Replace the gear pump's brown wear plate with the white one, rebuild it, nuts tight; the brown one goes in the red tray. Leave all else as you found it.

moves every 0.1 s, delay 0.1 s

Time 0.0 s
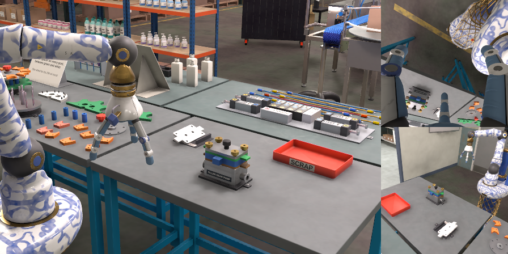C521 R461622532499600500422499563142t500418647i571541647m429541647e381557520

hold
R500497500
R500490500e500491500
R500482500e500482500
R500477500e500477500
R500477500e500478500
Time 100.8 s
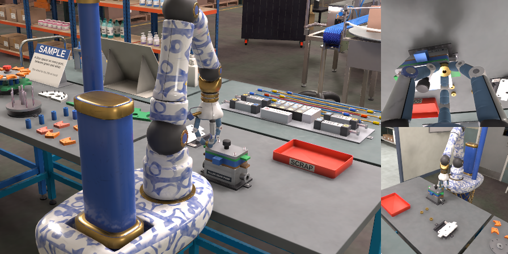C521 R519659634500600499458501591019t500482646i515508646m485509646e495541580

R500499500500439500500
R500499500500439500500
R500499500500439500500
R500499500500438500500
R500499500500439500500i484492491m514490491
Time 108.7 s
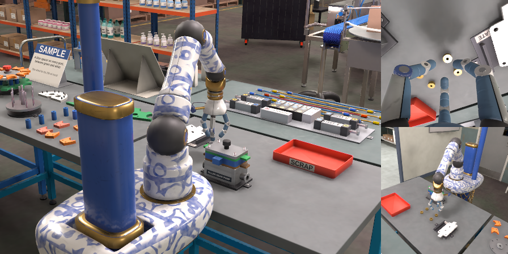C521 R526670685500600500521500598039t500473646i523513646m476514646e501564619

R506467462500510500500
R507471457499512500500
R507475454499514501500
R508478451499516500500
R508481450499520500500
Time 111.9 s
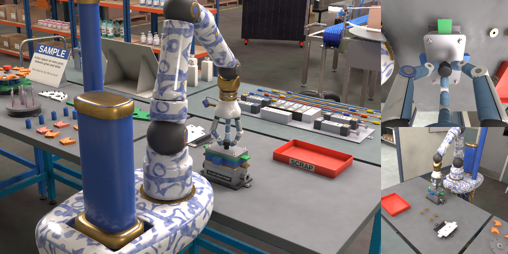C521 R533656632500600500593500538025t500480646i518510647m482511646e495542583

Rt500499500i499499499m500500501
Rt500509496i486492493m512493494
Rt500517491i476486486m521488487
Rt500518490i476486485m523487485
Rt500517491m522488487
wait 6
R500492500
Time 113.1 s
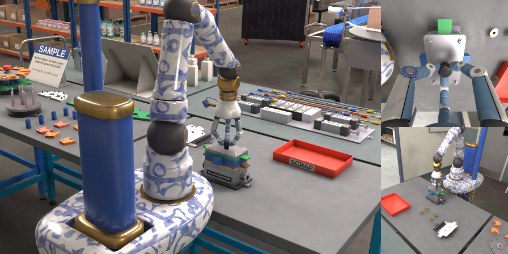C521 R533657632500600500593500538021t500482646i516510646m483509646e495542583

R500485500
R500480500t500518491i476486485m523488486
R499477500t500520489i473484482m526486483
R496479502t500522487i470482479m529485480
R489483503t500523486i469482477m530484478
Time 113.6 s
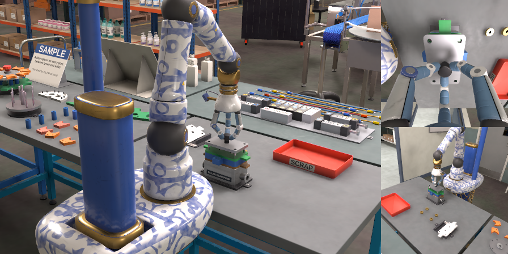C521 R533649632500600500593500537021t500482646i516510646m484509646e494541577

R476488507
R463490510
R452494513
R448498514
R447503514500500501500
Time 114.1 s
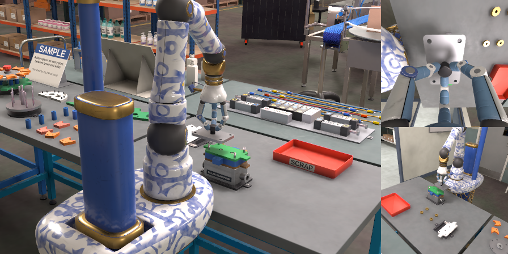C521 R516644637501600500593499538021t500483645i516510646m484509646e490540573

R449506514
R455510512
R464513510
R476512506
R485509504
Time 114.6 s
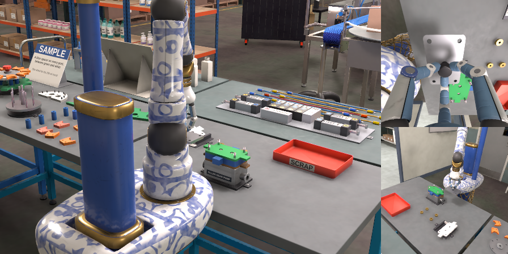C521 R493650644501600500593500538021t500483645i516510646m484509646e487541579

R486513503
R483521504
R482533505
R482542505
R486545503
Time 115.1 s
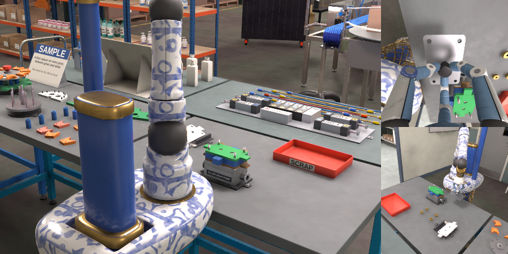C521 R485663646500600500593500538021t500483645i516510646m484509646e484544591

R492543501
R497533500
R499520500
R500508499
hold
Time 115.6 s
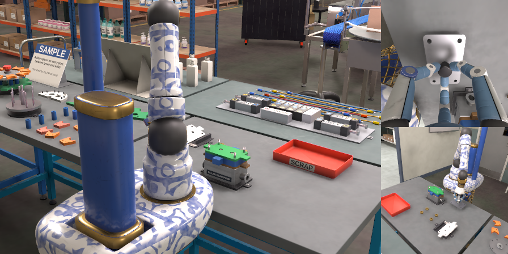C521 R481681647500600500593500538021t500483645i516510646m484509646e482550603

hold
hold
R500499500
R500500500
R500502500
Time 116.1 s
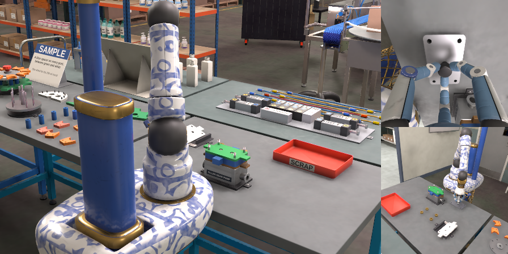C521 R481681647500600500593500538021t500483645i516510646m484509646e482551604

R500502500
R500502500
R500501499t500522487m531485477
R500502499
R500498500
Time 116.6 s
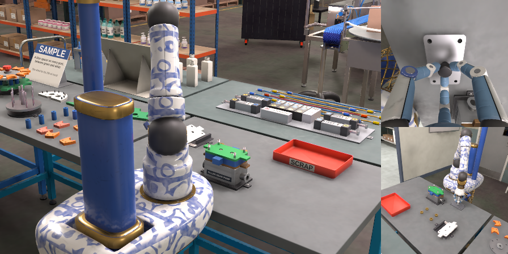C521 R481683647500600500593500538021t500483645i516510646m484510645e482551605

Ri470482478m530485478
hold
hold
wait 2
R500500499t500520489i473484482m526486482
Rt500508496i488493494m512494494
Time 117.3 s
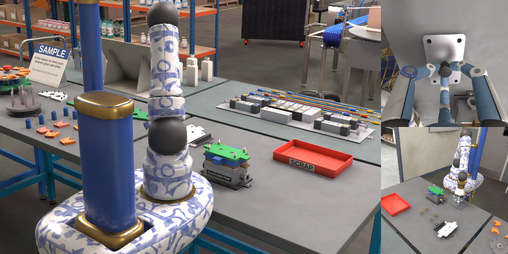C521 R481683647500600500593500538021t500483645i516509646m484510645e482551605

Rt500499500i500500501m500500501
Rt500499500i501501500m499501500
Rt500499500i501501500m499501500
Rt500499499i501501499m499501499
Rt500496500i504502500m496502500
Rt500493500i505503500m494503500
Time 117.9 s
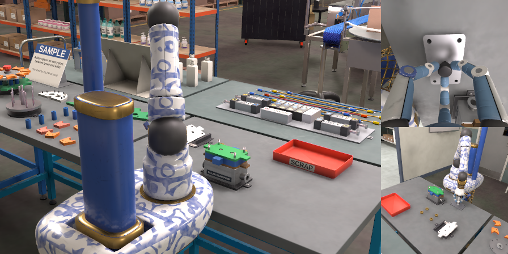C521 R481683647500600500593500538026t500480645i519511646m482511646e482551605

Rt500494501m495502501
hold
hold
R500494500
R500488500t500498500i501501500m498501500
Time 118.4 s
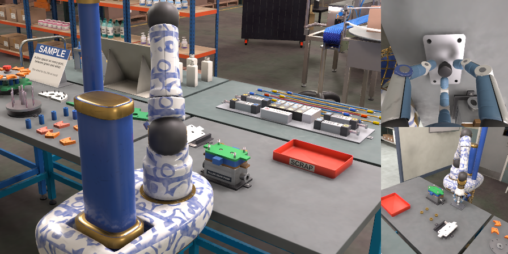C521 R481683647500600500593500538038t500473646i524514647m477513647e482551604

R501481500t500492500i506504500m493504500
R501476500t500487500i511506500m489507500
R504468499t500483500i515508500m485509500
R507463498t500482500i516509500m484510500
R510466497t500482500i517510500m483510500
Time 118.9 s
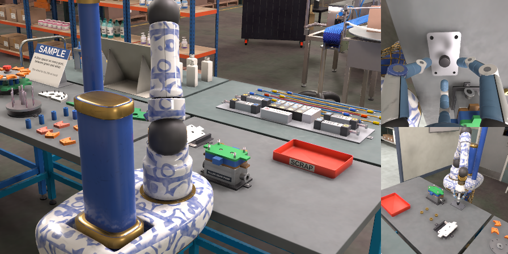C521 R482670647500600500593500538066t500458646i535520647m465520647e484545592

R511475497t500484500i515509500m485509500
R511483497
R511486496
R518484493t500498500
R528480490
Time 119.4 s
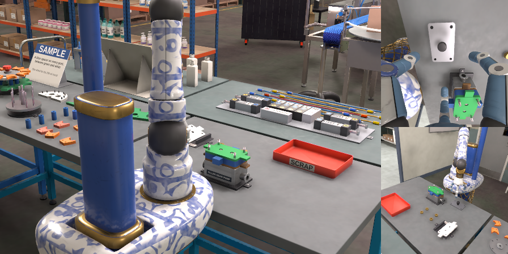C521 R488659644500600500593500538104t500440646i552530647m448530647e486542583

R538479487
R544482485
R548487483
R549491483
R550495483
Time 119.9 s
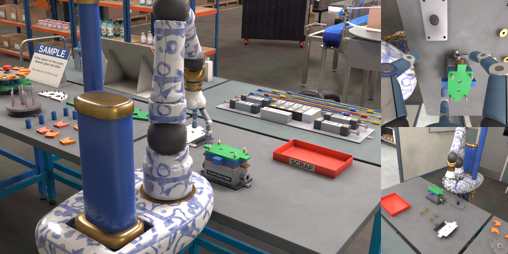C521 R509650636499600500593501538105t500439646i552530647m448530647e490540573

R550498482
R550503482
R549507482
R544512484
R536517487
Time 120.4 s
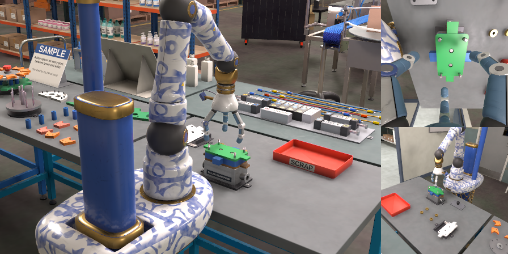C521 R535651627499600500593501538105t500439646i552530647m448530647e495541577

R524518492
R513515496
R505512498
R502512499
R501509499
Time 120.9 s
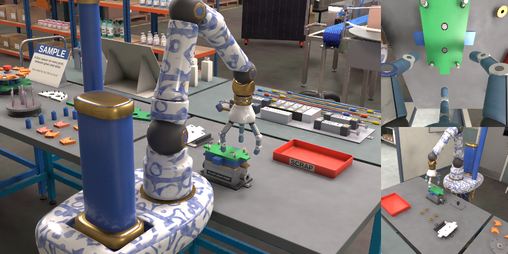C521 R544659624499600500593501538105t500439646i552530647m448530647e500543583

hold
hold
hold
R500504500500500499500
R499509500
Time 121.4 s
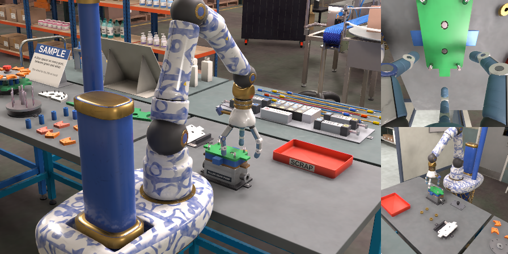C521 R544660624500600500593500538105t500439646i552530647m448530647e500543584

R499511501
R499511500
R500507500
hold
hold
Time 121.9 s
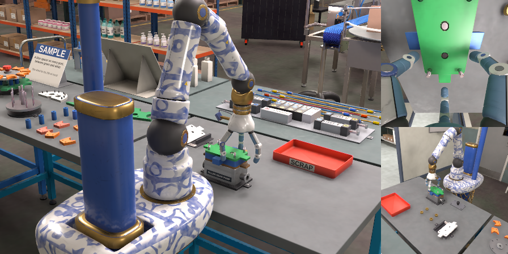C521 R544665624500600500593500537105t500439646i552530647m448530647e502544587

Rt500505500i498499500m502499500
Rt500510500i493496500m507496500
Rt500513500i490494500m510494500
Rt500509500i490494500m510494500
Rt500494500i501500500m510494500
Rm510494500
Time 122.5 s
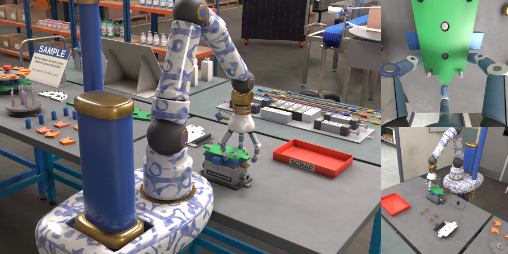C521 R544665624500600500593500538088t500448647i546528647m457525647e501544587

Rm510494500
Rt500504500i495497500m503498499
Rt500514499i485491498m510494497
Rt500521498i476486496m517490494
Rt500520498i475486495m520488493
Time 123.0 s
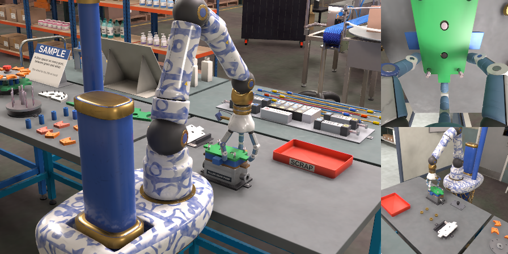C521 R544665624500600500593500538080t500446646i545526647m466519646e502544587

Ri477485495
hold
Ri477484495m518490494
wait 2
R500493500
R500486500
R500479500500500500500
R500478501
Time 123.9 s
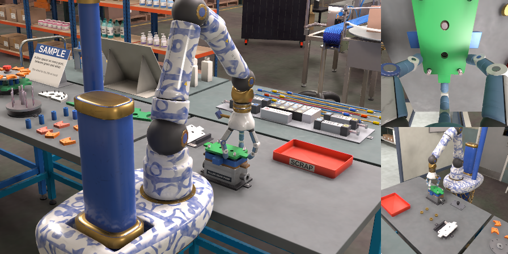C521 R544661624501600500593499538078t500448646i544527646m468519646e500543583

R500480502
R500485505
R502489516
R503492529
R505497542i478483495
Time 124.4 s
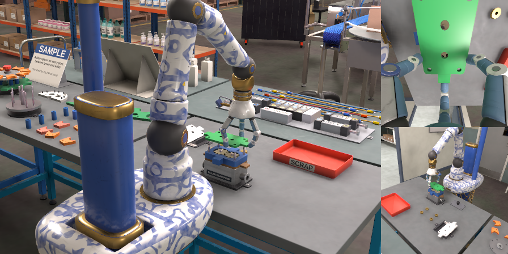C521 R544653628501600500593499538078t500448646i544527646m468519646e499543583

R506501550
R506505554
R506508554e507521541
R506512552
R506516550
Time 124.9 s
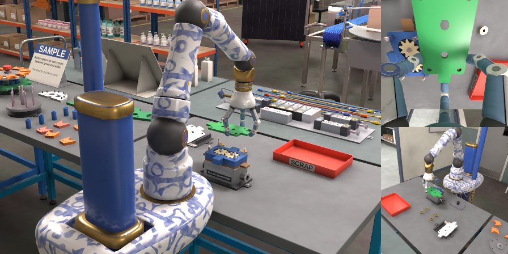C521 R548655655500600499593500538078t500448646i544526646m468519646e503553604

R506520542
R505522532
R502518520
R502514513
R502517511
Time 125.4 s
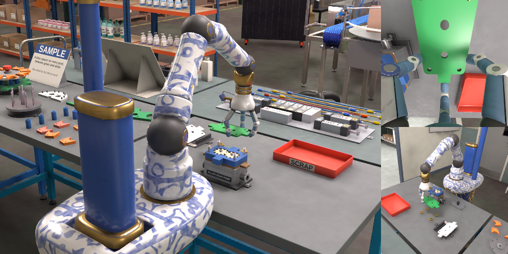C521 R550664672500600499593500538078t500447646i544526646m468519646e507563617

R502525512
R502534512
R501539509
R501532505
R500522501
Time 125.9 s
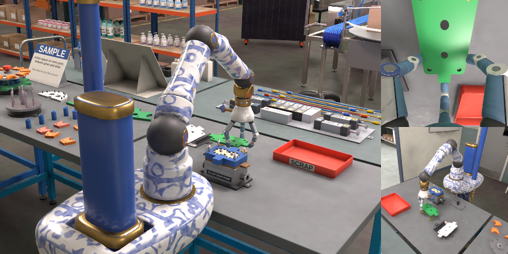C521 R551680678500600499593500538078t500447646i544526646m468519646e511574625

R500510500i478482495m518491495
R500503500
hold
hold
hold
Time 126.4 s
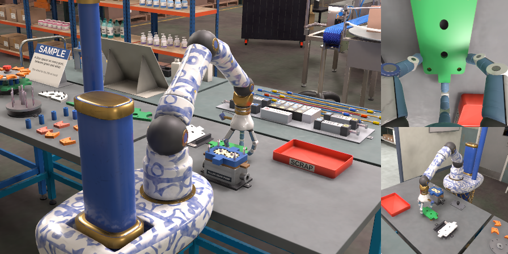C521 R551684678501600500593499538078t500447647i545525646m469519646e511575625

R500501500
R500502500500500501500
R500503500
R500503499
R500504499
R500504500
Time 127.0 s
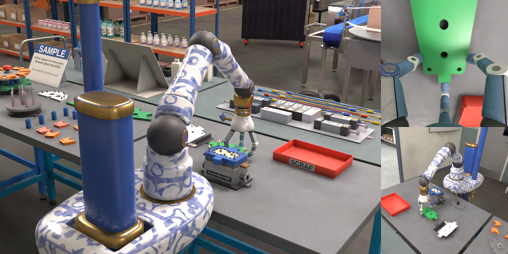C521 R551686678500600500593500538078t500447647i545525646m469519646e512576626

R500499500m516490495
hold
hold
hold
hold
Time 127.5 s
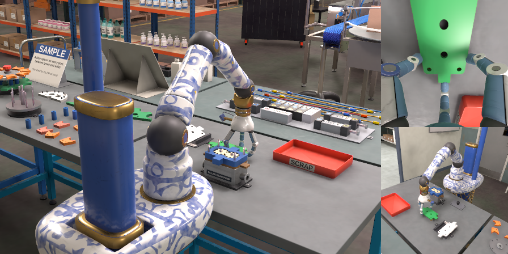C521 R551685678500600500593500538078t500447647i544525646m468519646e512576626

hold
hold
hold
hold
hold
